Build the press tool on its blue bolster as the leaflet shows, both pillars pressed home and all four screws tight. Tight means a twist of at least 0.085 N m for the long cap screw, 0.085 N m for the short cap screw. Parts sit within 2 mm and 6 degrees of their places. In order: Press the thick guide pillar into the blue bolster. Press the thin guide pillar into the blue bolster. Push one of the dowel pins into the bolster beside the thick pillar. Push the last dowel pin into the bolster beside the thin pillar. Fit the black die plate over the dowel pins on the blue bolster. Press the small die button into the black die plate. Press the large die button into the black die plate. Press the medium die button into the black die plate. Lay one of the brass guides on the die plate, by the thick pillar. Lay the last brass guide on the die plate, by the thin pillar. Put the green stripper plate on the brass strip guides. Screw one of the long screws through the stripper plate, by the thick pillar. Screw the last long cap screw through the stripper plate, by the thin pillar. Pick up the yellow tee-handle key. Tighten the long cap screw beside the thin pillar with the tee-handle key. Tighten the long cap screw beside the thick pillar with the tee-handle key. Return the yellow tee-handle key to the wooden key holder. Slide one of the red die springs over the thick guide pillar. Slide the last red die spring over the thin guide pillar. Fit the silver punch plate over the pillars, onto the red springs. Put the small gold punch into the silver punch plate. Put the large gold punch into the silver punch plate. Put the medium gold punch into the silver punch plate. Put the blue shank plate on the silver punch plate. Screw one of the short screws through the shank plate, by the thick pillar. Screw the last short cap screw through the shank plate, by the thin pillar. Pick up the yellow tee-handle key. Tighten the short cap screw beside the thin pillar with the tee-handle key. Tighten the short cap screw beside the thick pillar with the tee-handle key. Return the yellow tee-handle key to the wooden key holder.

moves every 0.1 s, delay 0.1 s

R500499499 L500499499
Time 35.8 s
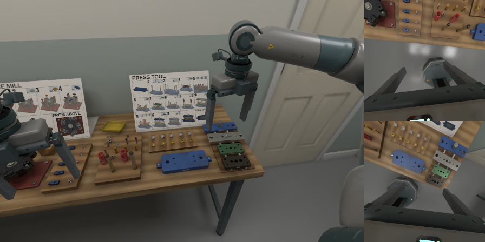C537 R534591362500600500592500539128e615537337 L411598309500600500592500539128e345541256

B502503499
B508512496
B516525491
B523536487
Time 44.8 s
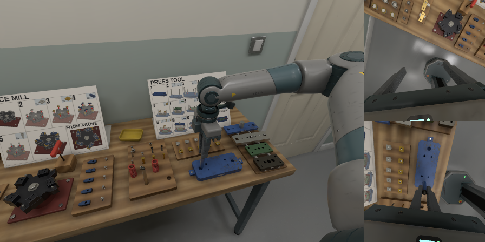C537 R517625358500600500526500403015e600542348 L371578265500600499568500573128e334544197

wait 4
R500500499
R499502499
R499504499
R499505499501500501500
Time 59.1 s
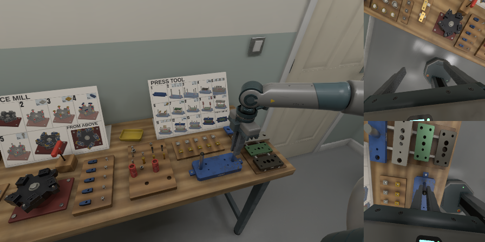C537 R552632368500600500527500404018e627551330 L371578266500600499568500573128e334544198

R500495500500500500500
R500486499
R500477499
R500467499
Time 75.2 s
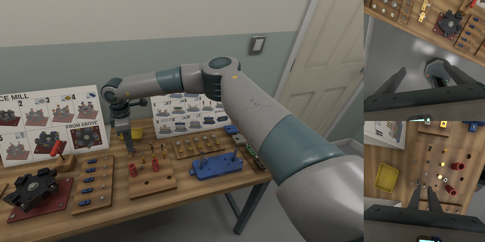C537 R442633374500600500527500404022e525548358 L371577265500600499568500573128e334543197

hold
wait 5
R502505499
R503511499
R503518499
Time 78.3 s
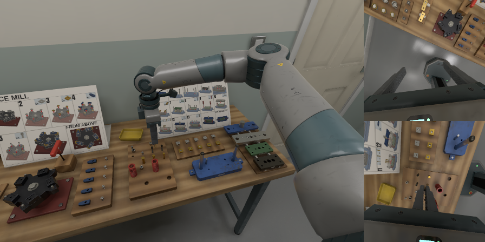C537 R475622372499600501527501404007e559540360 L371577265501600499568500573128e334544197

R566493497
R566493497499500499500e559497487
R566493496e557497484
R565492496
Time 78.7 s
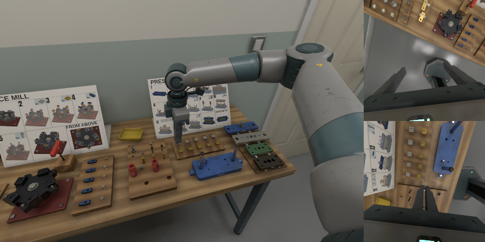C537 R498619371499600500527500404007e582539355 L371577265501600499568500573128e334544197

R565493496
R565493496
R565493496
R565494496e553506469
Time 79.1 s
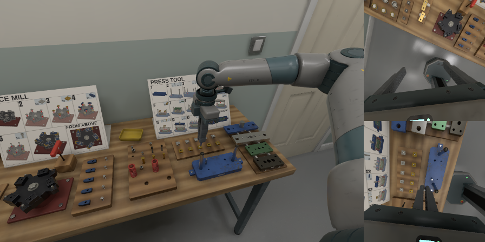C537 R522617370499600500527500404007e604541346 L371578265501600499568500573128e334544197

R564501497e549509468
R558510497e544513469
R539527497e527517481
R519541498e510517494
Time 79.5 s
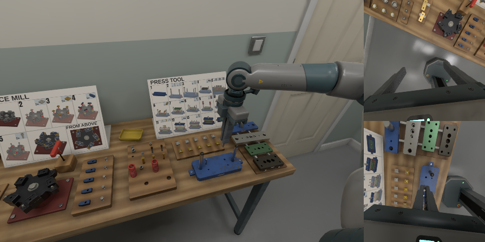C537 R542620369499600500527500404007e620545335 L371578265500600499568500573128e333544197

R505542499e498513503
R500535500
R499523499
R500515499
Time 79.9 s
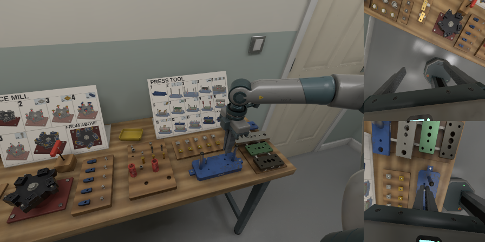C537 R543634369500600499527499404007e620549336 L371577265500600499568500573128e334544197

R501508499
R500503499
hold
hold
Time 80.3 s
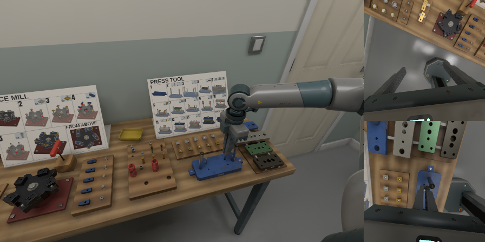C537 R543636369500600500527500404007e620550336 L371577265500600499568500573128e334544197

hold
hold
R501499499
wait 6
R500499499
hold
hold
R500500499
R500502499
R500504499501500500500
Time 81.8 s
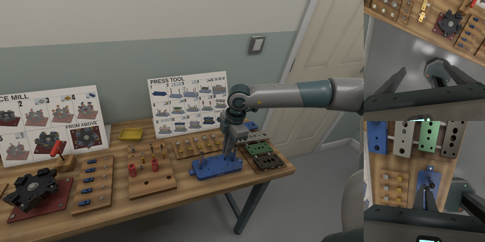C537 R543636369500600500527500404007e620550336 L371577265500600499568500573128e334544197

R500505499
R500505499
R500505499
R500504499
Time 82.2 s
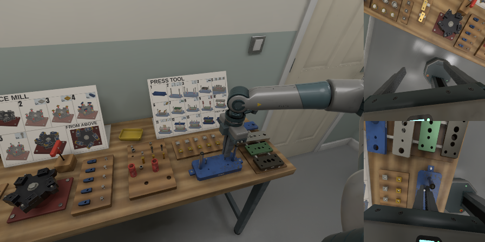C537 R543638369500600501527501404007e619551336 L371577265500600499568500573128e334544197

hold
R500503499
hold
hold
R500499500500500500500
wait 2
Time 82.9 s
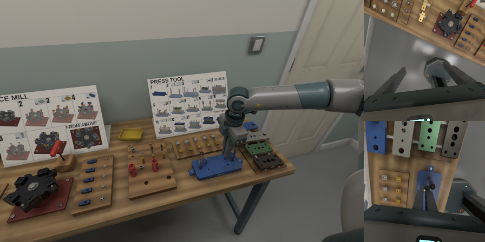C537 R543638369501600500527500404007e619551337 L371577265500600499568500573128e334544197

hold
R500499499
R500499499500500500500
hold
hold
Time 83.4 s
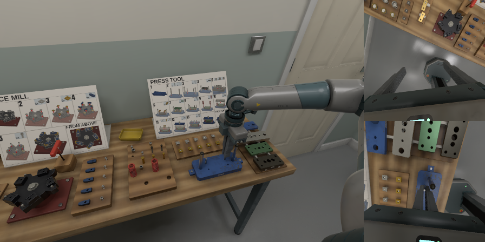C537 R543638369501600500527500404007e619551337 L371577265500600499568500573128e334544197

R500499499500500500510
R500499499500500500508
hold
hold
